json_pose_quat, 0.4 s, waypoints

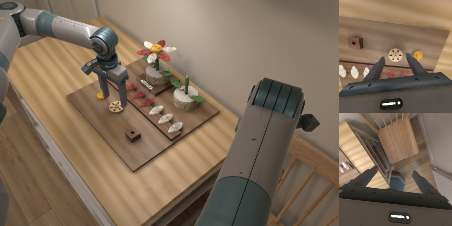R 681 29 277, 0 0 -100, 0 -100 0, 128. L 353 539 66, 0 0 -100, -78 63 0, 78. Base. Camera 495 -268 862, 6 67 -74, 100 -8 0
{"right": {"position": [0.681, 0.029, 0.277], "rotation": [0.001, 1.000, 0.000, -0.001], "gripper": 0.128}, "left": {"position": [0.353, 0.539, 0.066], "rotation": [0.001, 0.429, -0.903, -0.001], "gripper": 0.078}, "base": [0.000, 0.000, 0.000]}

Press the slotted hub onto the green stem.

{"right": {"position": [0.681, 0.030, 0.278]}, "left": {"position": [0.352, 0.541, 0.038]}}
